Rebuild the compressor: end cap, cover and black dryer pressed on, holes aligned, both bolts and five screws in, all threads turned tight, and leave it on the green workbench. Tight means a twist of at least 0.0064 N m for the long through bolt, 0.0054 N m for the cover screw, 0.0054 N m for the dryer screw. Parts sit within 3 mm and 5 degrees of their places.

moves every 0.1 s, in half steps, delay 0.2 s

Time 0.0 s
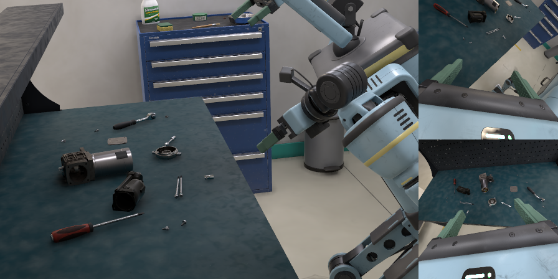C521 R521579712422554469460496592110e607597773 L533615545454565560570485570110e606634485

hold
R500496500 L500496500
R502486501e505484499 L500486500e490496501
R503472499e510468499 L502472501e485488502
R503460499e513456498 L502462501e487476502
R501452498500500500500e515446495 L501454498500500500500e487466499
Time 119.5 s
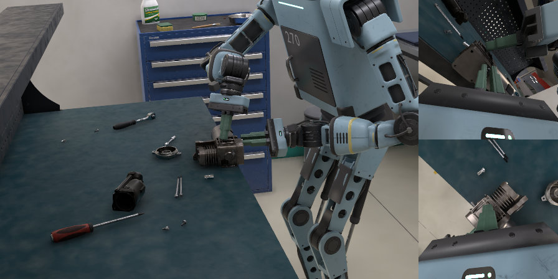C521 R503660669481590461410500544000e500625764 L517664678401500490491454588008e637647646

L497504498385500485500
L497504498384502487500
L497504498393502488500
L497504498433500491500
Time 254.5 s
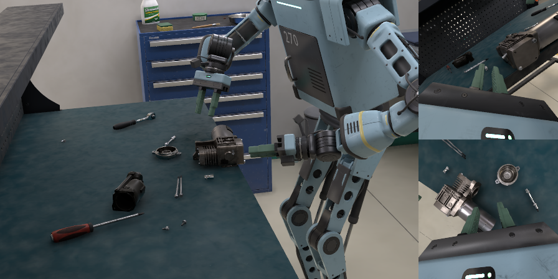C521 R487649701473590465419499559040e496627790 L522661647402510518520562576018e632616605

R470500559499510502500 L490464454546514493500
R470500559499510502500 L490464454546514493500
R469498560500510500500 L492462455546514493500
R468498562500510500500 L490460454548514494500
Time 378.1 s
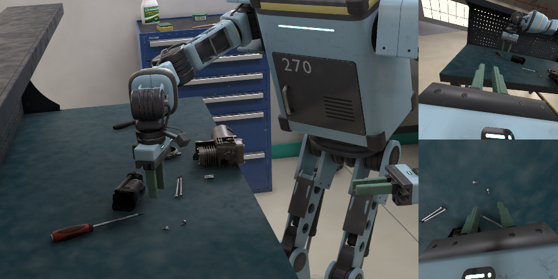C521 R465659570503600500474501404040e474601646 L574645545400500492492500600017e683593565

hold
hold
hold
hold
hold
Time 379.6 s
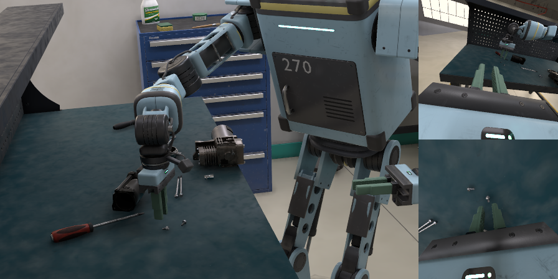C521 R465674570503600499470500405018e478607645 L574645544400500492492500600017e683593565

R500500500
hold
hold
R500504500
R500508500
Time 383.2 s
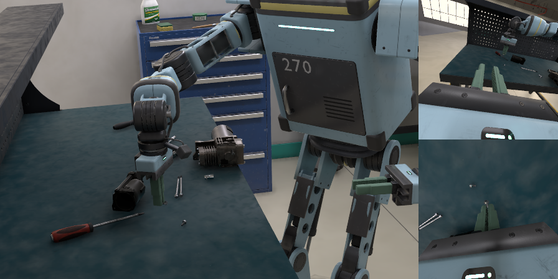C521 R464658570503600498470499405003e472599647 L574645544400500492492500600017e683593565

R500500500
hold
hold
hold
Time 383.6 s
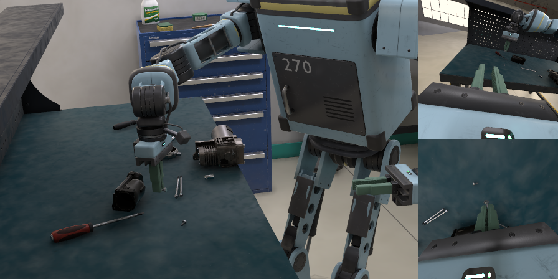C521 R465654570503600498470499405003e471598647 L574645544400500492492500600017e683593565

hold
R499502497
hold
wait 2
B499499498
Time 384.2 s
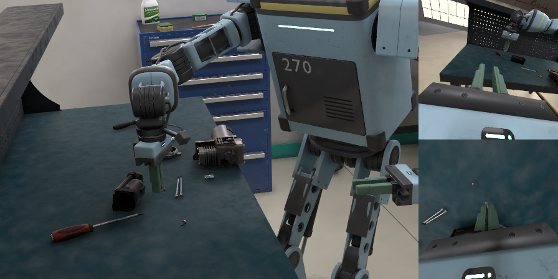C521 R464654570503600498470499404003e472598647 L574645544400500492492500600017e683593565

B496495492
B491489484
B485484475
B481479468
B477475461
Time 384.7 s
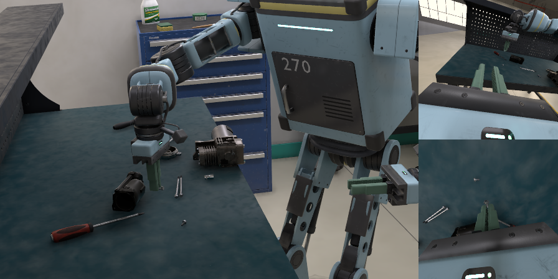C521 R461654578503600499467500406003e470598658 L569645548400500496496500600017e678593566

B474472456
B471469451
B469467448
B468466446
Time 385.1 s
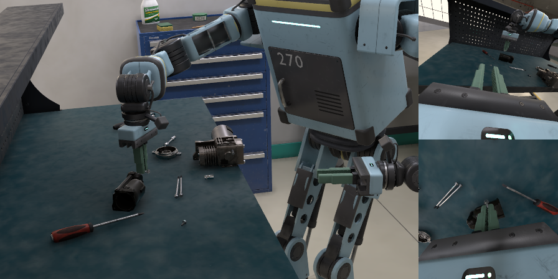C521 R450654605503600498457499410003e468598680 L555645564400500506506500600017e666593569

B468466446
B469467448
B470469450
B472471453
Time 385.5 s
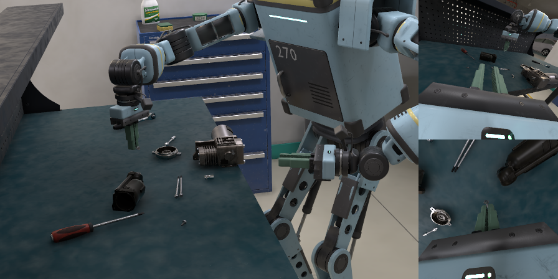C521 R439654648502600497443499418003e469598720 L536645591403500523523500597017e647593577

B476474459
B480478465
B484482472
B488487480
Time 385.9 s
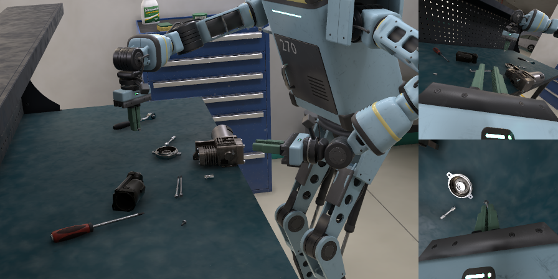C521 R436654687502600497432499427003e476598754 L524645617407500536536501593017e631593587

B493492488
hold
hold
R528494489496494507500 L489500531500500500503 B500500500
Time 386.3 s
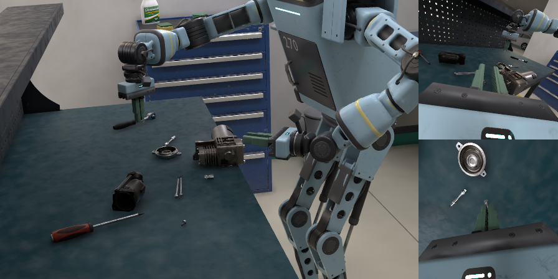C521 R437654705502600497427499432003e481598769 L519645629409500542542501591017e625593592

R558486485492488514500 L480496565500498500500
R574480489491486515500 L476492583
R585478483490484517500 L470490594500498500500
R591478477489482519500 L466492596501498498500
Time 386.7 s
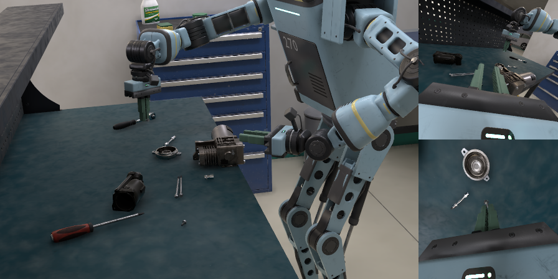C521 R445652703495600493431491428003e480600778 L516644638409500542542500591020e624600594

R583478478490482517500 L471496588501498498500
R573480483492484514500 L477494577500498500500
R565482485493486512500 L480494569
R558484485493488512500 L481494563
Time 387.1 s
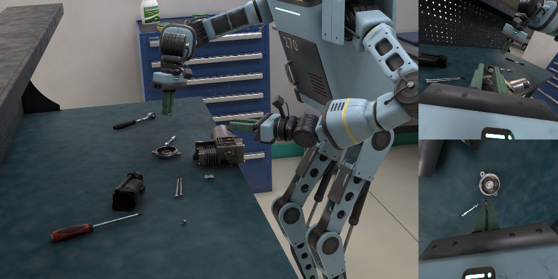C521 R463646699482597485443477421003e480602783 L510643658408500540540500592020e623619602

R551486484494490510500 L482492557
R550488486494490510500 L482494554500498500500
R558484485493488512500 L478496564
R577478481490484517500 L473494584500498500500
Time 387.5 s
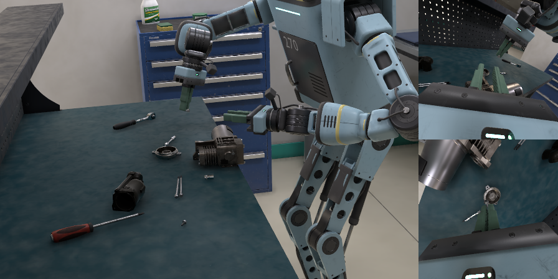C521 R476643695475594478453468418003e480602782 L506641672408500539539500592020e618630608

R574478481491486515500 L475494581
R541488490495492509500 L488498544498498499500
hold
hold
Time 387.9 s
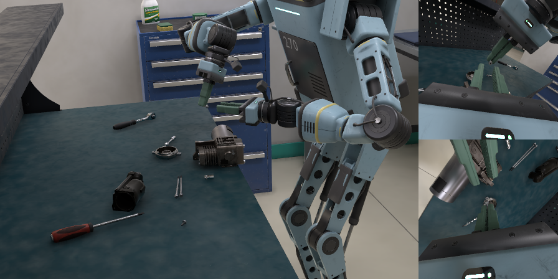C521 R490639692467589470465459416003e480602778 L501640688407500538538499593020e605637612

hold
hold
hold
hold
L485500502
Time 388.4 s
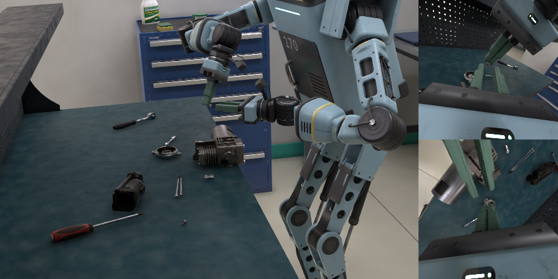C521 R490639691467589469466458416003e480602778 L501640688407500537537500593020e605637612

L471500506
L471498510
L478500510
L488500504
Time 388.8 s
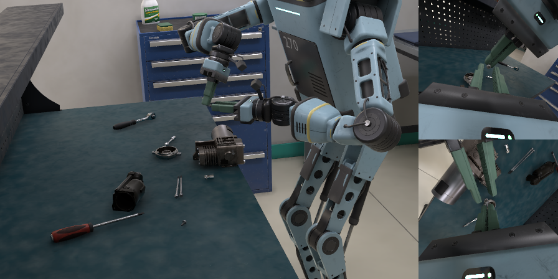C521 R490639691467589469466458416003e480602778 L496640690407500537537500593020e600638613

hold
hold
L500500500498500499479
hold
hold
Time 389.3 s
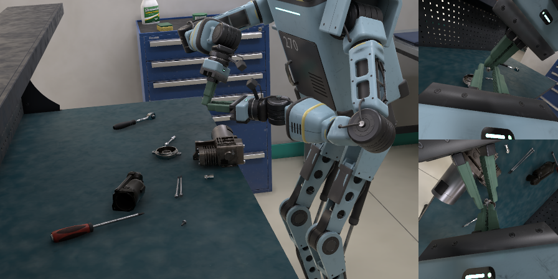C521 R490639691467589469466458416003e480602778 L495640690407500537537500593020e598638613

hold
hold
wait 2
R500500500500500500513
hold
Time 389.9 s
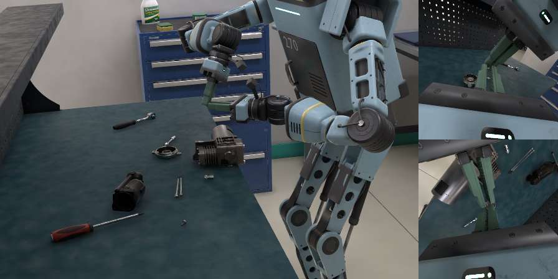C521 R490639691467589469466458416003e480602778 L495640690407501537537500593008e598638613

hold
hold
R501496503
R508482507
R513468510500502500484
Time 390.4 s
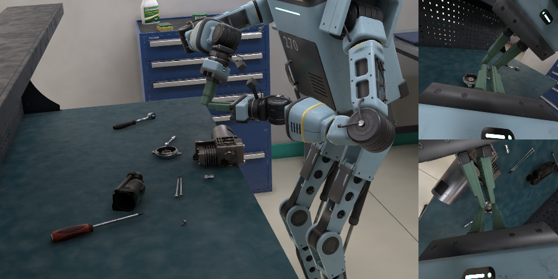C521 R490639691467589469466458416016e480602779 L495640690407501537537500593008e598638613

R515468506498508496500
R515476502495514492500 L508500498500498500500
R509488501 L546502486500486500500
R504498498498508496500 L585508474502474501500
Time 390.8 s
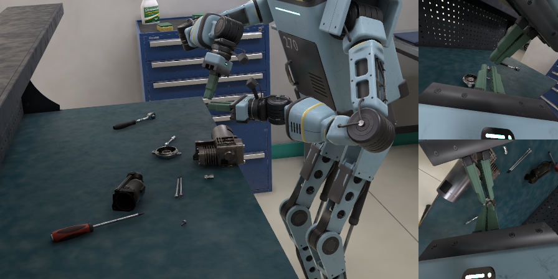C521 R493633693467589469462458418000e480600778 L495640690407501537537500593008e599638613

R509510485491528488500 L595534473502466501500
R517522471484552476500 L584564476502462501500e594522549
R519532460477568468500 L571586479502464501500e574522551
R517538452475576464500 L559598484500470500500
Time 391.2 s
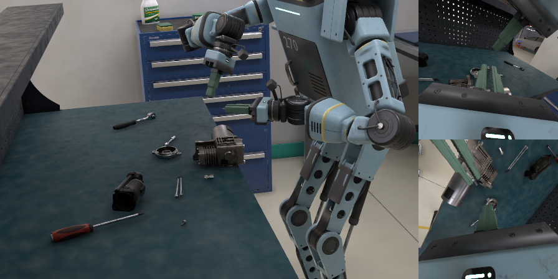C521 R495634691469590470445457428000e482605774 L512645685402501518518500598008e619641619

R518542450474578461500e531548467 L552604487500474500500
R520540451473578463500e533542473 L542602488500478500500
R520540451473578463500 L510584487500484500500
R520544451473578463500 L481562489500490500500
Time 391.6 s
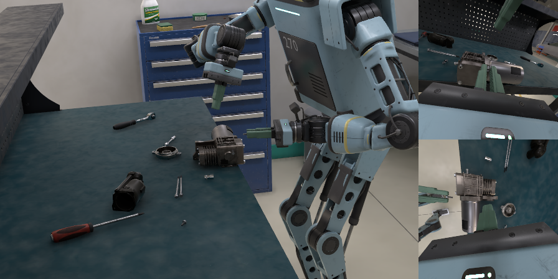C521 R499642680477592468407470480000e489616766 L525666681400500496496499600008e629645629

R516556458476566470500 L479534492501494498500
R512562468483550478500
R508540484491528488500
hold
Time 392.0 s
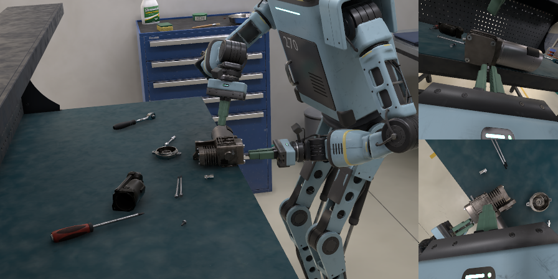C521 R502652671482591463405493531000e497626762 L523677679401500489489499599008e626648633

R500500500
hold
hold
hold
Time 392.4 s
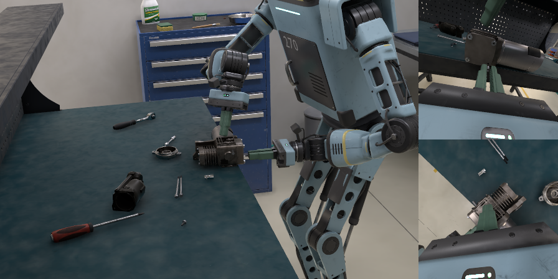C521 R503657669482591462409499542000e500630762 L523677679401500489489499599008e626648633

hold
L502500501
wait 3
R500504500
R500510500
R500514500
